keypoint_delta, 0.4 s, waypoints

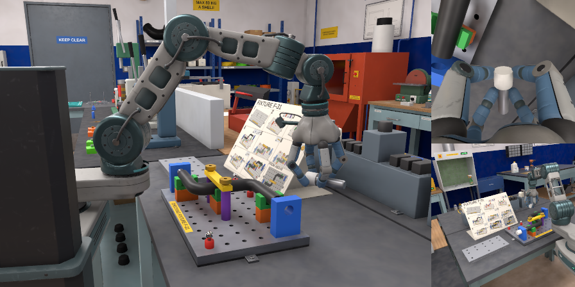R 245 273 827, 10 99 4, 99 -10 5, 36, tips 0 -30 157, 31 0 158, 0 25 155, -24 0 155. Base. Camera 401, 0 22 98, 100 1 0

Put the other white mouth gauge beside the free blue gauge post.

R482489459531499485488498526t500520492i469498485m501482491r517499492 B500500500
